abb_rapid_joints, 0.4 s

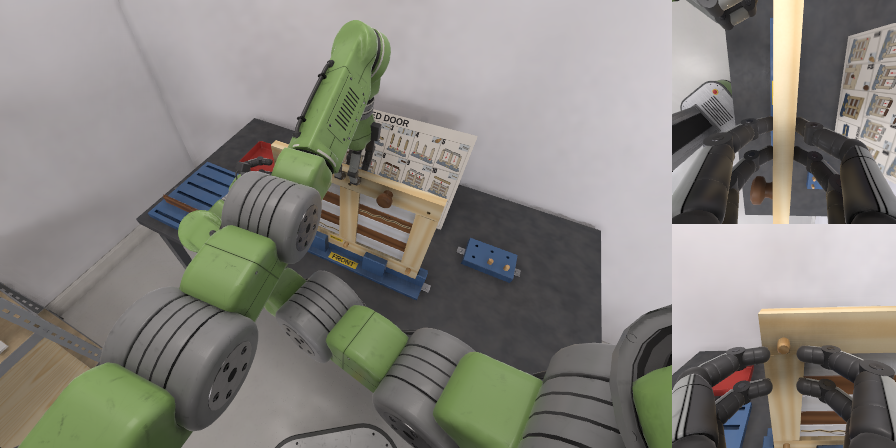R joints -42 39 24 22 69 93 -25, 710 40 1008, 80 -58 -14, -59 -81 0, 24, tips 18 -20 131, 18 20 131, -18 20 131, -18 -20 130. L joints -31 71 11 29 123 143 -61, 622 -127 1056, 0 0 -100, 81 -58 0, 15, tips 18 15 145, 18 -16 146, -18 -16 146, -18 15 146. Torso joints 693. Base. Head -9 52. Camera 110 -11 1534, 61 -9 -79, -15 -99 0
T_ROB_R: MoveAbsJ [-42.0,38.9,24.5,22.1,69.4,92.7,-24.9], vmax, fine, tool0;
T_ROB_R: g_MoveTo 24.3;
T_ROB_R: Set_thumb [18.4,-20.2,130.9];
T_ROB_R: Set_index [18.4,20.1,130.9];
T_ROB_R: Set_middle [-18.4,20.1,130.6];
T_ROB_R: Set_ring [-18.4,-20.0,130.4];
T_ROB_L: MoveAbsJ [-31.2,70.5,11.2,29.0,123.2,143.5,-61.2], vmax, fine, tool0;
T_ROB_L: g_MoveTo 14.9;
T_ROB_L: Set_thumb [18.4,15.3,145.3];
T_ROB_L: Set_index [18.4,-15.6,145.8];
T_ROB_L: Set_middle [-18.4,-15.9,145.8];
T_ROB_L: Set_ring [-18.4,15.0,145.8];
Set_torso [693.5];
Set_base [0.0,0.0,0.0];
Set_head [-8.6,51.6];

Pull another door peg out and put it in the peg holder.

T_ROB_R: MoveAbsJ [-42.0,38.2,25.0,22.5,69.5,92.6,-25.0], vmax, fine, tool0;
T_ROB_R: g_MoveTo 24.5;
T_ROB_R: Set_index [18.4,20.2,130.8];
T_ROB_R: Set_middle [-18.4,20.0,130.9];
T_ROB_R: Set_ring [-18.4,-19.2,130.4];
T_ROB_L: MoveAbsJ [-31.3,70.5,11.5,28.9,122.9,143.6,-61.3], vmax, fine, tool0;
T_ROB_L: g_MoveTo 0.0;
T_ROB_L: Set_thumb [18.4,-14.5,127.5];
T_ROB_L: Set_index [18.4,28.8,115.3];
T_ROB_L: Set_middle [-18.4,29.0,113.9];
T_ROB_L: Set_ring [-18.4,-27.1,118.7];
Set_base [0.1,-0.2,0.0];
